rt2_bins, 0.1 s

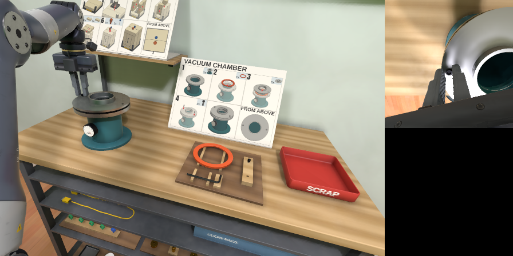R 585 101 162, -1 -1 -100, 8 -100 1, 14. Base. Camera -45 -267 405, 88 -2 -48, 2 -100 8

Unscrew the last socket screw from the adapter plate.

0 128 128 127 128 128 86 224 128 128 128
